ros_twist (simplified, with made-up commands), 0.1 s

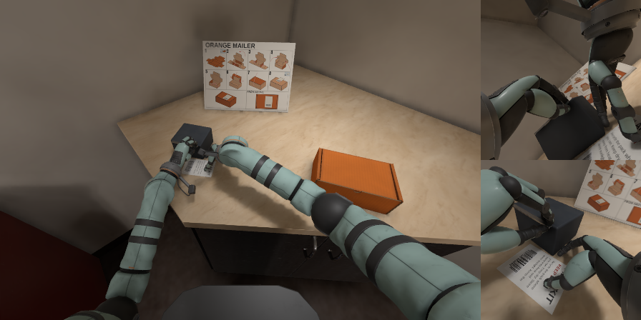R 560 125 12, -5 54 -84, 100 0 -6, 76, tips 13 8 105, 17 70 105, 3 123 91. L 580 166 74, 83 -24 -50, -48 13 -87, 2, tips 13 -35 104, 18 -49 105, 4 -50 105. Base. Head 0 45. Camera 104 1 533, 67 0 -74, 0 -100 0

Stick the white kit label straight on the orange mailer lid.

right_twist: {linear: {x: 0.000, y: 0.000, z: 0.000}, angular: {x: 0.00, y: 0.00, z: 0.00}}
right_gripper: {position: 0.076}
right_thumb: {thumb_x: 0.000, thumb_y: 0.000, thumb_z: 0.000}
right_index: {index_x: 0.000, index_y: 0.000, index_z: 0.000}
right_middle: {middle_x: 0.000, middle_y: 0.000, middle_z: 0.000}
left_twist: {linear: {x: -0.010, y: -0.001, z: 0.011}, angular: {x: 0.00, y: 0.00, z: 0.00}}
left_gripper: {position: 0.000}
left_thumb: {thumb_x: 0.002, thumb_y: -0.027, thumb_z: -0.016}
left_index: {index_x: -0.004, index_y: 0.016, index_z: -0.014}
left_middle: {middle_x: -0.003, middle_y: 0.012, middle_z: -0.008}
cmd_vel: {linear: {x: 0.000, y: 0.000}, angular: {z: 0.00}}
head: {pan: 0.00, tilt: 0.00}
